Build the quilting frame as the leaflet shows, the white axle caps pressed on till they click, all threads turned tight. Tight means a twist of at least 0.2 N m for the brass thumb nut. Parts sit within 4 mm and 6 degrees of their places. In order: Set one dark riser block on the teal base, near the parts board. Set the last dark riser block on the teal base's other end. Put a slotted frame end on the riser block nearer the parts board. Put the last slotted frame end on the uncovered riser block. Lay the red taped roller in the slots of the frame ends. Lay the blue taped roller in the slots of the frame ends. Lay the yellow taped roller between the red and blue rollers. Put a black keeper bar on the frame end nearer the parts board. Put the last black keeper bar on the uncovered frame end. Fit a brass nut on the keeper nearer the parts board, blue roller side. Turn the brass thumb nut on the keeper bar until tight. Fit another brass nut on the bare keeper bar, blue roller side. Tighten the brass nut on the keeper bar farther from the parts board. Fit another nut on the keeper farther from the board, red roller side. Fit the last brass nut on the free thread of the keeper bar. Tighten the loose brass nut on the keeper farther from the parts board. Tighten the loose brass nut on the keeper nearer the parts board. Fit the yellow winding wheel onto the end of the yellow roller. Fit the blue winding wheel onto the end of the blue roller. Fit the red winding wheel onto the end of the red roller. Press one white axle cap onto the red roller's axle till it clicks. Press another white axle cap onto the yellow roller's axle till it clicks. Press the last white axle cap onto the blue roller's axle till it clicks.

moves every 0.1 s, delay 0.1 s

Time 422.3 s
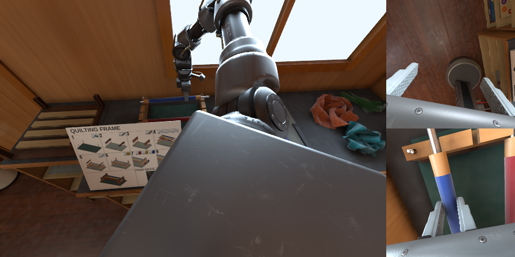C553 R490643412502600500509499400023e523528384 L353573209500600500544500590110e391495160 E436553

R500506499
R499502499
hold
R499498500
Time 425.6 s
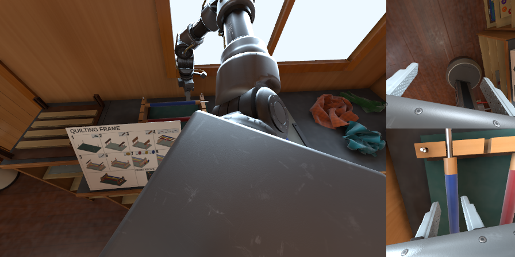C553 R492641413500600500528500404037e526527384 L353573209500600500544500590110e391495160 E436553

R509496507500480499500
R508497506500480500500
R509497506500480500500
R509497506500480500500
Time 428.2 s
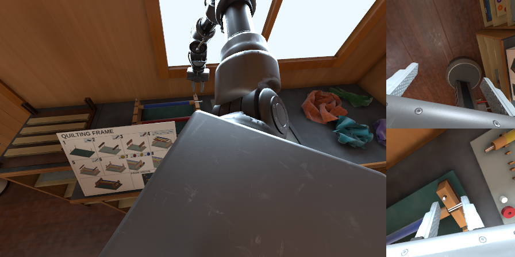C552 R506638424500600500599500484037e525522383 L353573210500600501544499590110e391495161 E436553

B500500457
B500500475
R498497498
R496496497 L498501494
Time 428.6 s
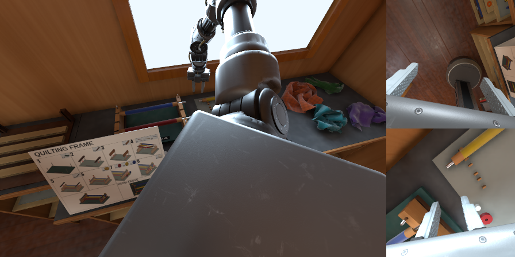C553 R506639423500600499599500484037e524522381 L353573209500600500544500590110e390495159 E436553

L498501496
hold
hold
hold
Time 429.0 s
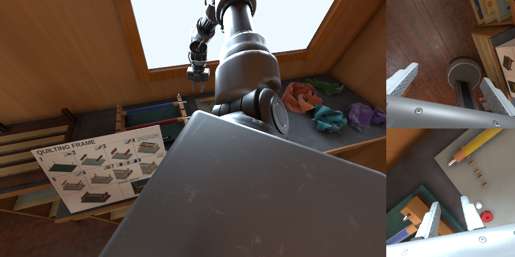C552 R506638424500600500599500484037e525522382 L353573209500600500544500590110e391495160 E436553

hold
hold
R500499497
R506500492500497500500
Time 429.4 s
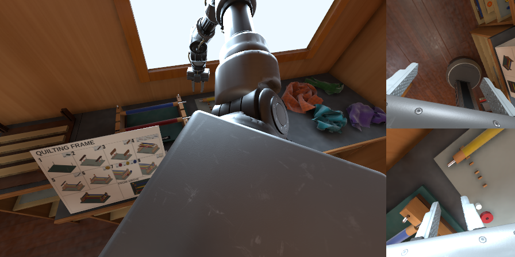C553 R506638423500600500599500484037e525522382 L353573209500600500544500590110e391495160 E436553

R515501485500494500500
R528502474500489500500
R538503463500484500500
R543505458500481500500e525484491
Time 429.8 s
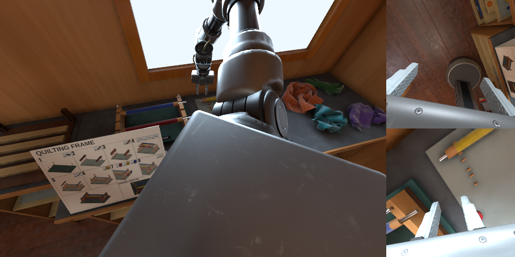C553 R515639414500600500600500498037e532517380 L353573209500600500544500590110e391495160 E436553

R544506457500480500500e520486492
R542506461500479500500e515489493
R538507467500479500500
R535508472499479500500
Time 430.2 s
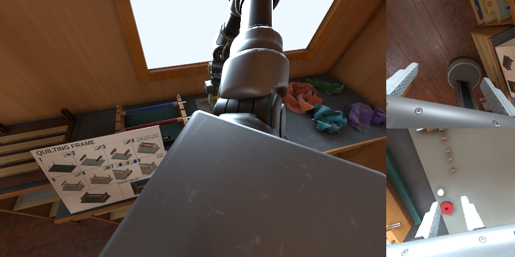C553 R530641400500600500597500523037e538513378 L353573209500600500544500590110e391495160 E436553

R532508476499479500500
R528508481500479500500
R525508485500479500500
R521508491500478500500
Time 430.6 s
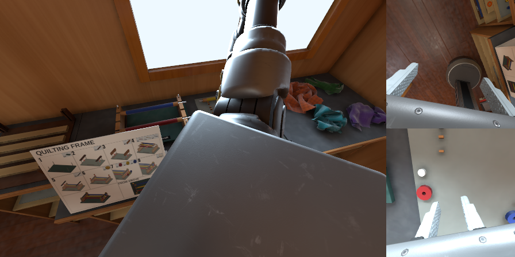C553 R543645390500600500585500553037e543513377 L353573209500600500544500590110e391495160 E436553

R518509496500478499500
R514509501500479499500
R510509505500479500500
R507509510500478500500
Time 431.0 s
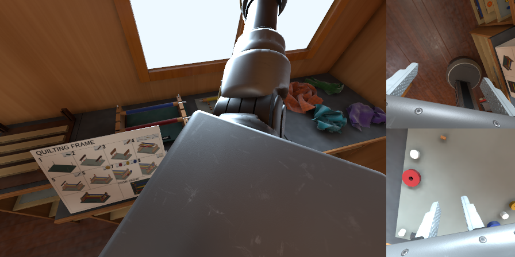C553 R549648390500600500568500573037e544516378 L353573209500600500544500590110e391495160 E436553

R504509515500478500500e497511505
R500509520500479500500e495513506
R496509524500479500500
R492510530500479500500
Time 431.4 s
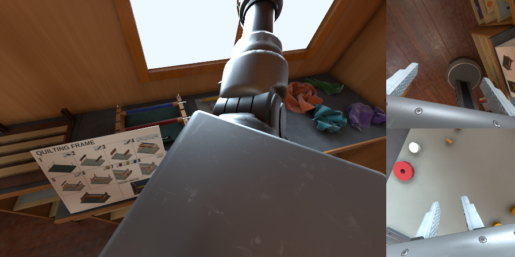C553 R550653397500600500540500592037e543522380 L353573209500600500544500590110e391495160 E436553

R489510535500479500500
R485510540500479500500
R483510544500479500500
R479510548500479500500
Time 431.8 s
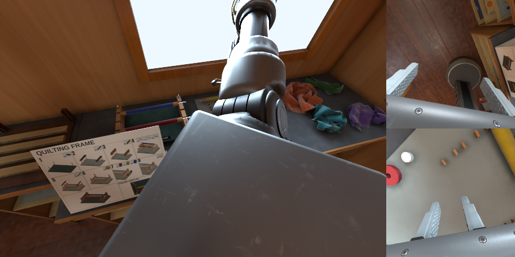C553 R545656410500600500516500599037e542528382 L353573209500600500544500590110e391495160 E436553

R476510551500479500500
R474511552501480500500
R478509544501485500500e489535505
R488505525501492500500e503523501
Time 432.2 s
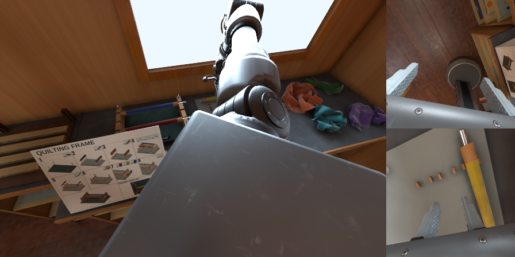C553 R536660430501600499487501599037e537540385 L353573209500600500544500590110e391495160 E436553

hold
hold
hold
hold
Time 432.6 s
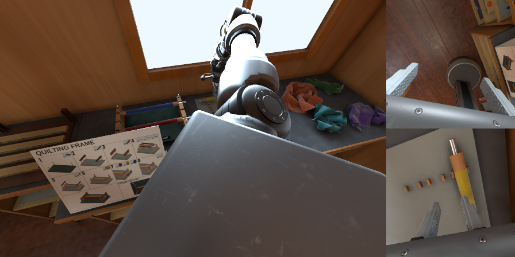C553 R534661434500600500483500599037e537546386 L353573209500600500544500590110e390495160 E436553

hold
hold
hold
R501498501
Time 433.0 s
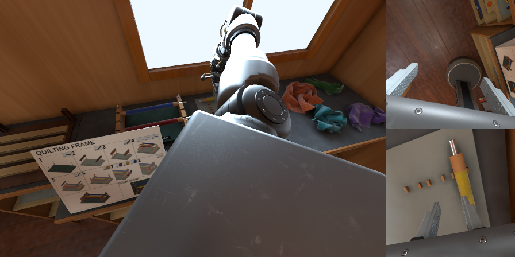C553 R535661434500600500484500599037e538546385 L353573209500600500544500590110e391495160 E436553

R502496502
R503494504501500500500
R504493506502501500500
R506492507503501500500
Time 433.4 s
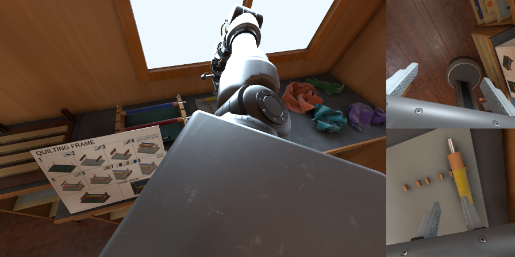C553 R536659436500600501484499599037e538545385 L353573209500600500544500590110e391495160 E436553

R508490508503501499500
R510489508503502499500
R511487509503502499500
R513487509503502500500
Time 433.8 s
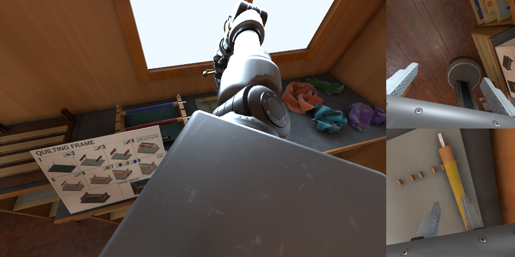C553 R539655439501600505486495599037e540543385 L353573209500600500544500590110e391495160 E436553

R514487509503502500500e514494496
R515488508503503499500e515496496
R516488507503503499500e514496496
R517488507503502499500e514497496
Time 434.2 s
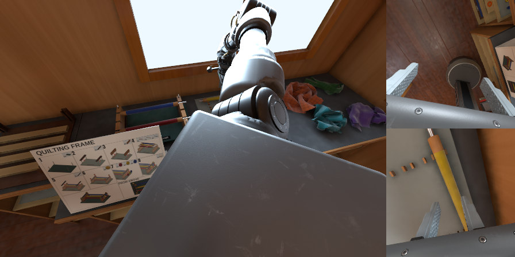C553 R544650442502600509489491599037e545541384 L353573209500600500544500590110e391495160 E436553

R517490505503503499500e515496495
R517491504503503499500e514498496
R517493502502503500500e513498496
R517495500501503500500e515501495
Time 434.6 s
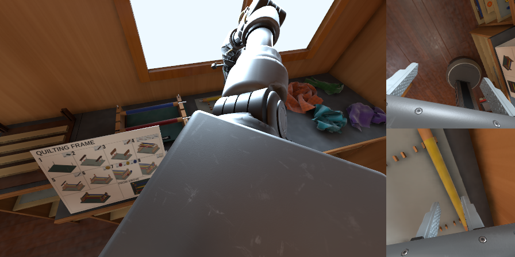C553 R552646444503599513493487599037e552540382 L353573209500600500544500590110e391495160 E436553

R515497498501503500500e514503496
R513500497e515505495
R511502496500502500500e512505496
R509504494499502500500e512507496
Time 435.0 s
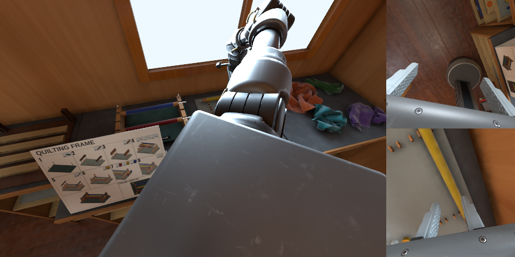C553 R557646444503599514496486599037e556541380 L353573209500600500544500590110e391495160 E436553

R507505493e509508497
R503507492498501500500e510511497
R500508491498500500500e508512497
R496508492497500501500e505513499
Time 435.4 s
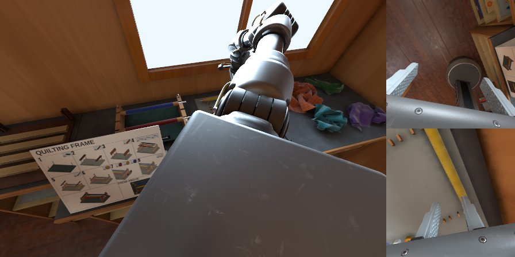C553 R559648441503599512498488599037e561545378 L353572209500600500544500590110e391495160 E436553

R495510491497499501500e502512499
R492508492497498501500e501511500
R489509491497498500500e499512500
R486507493497498500500e497511502
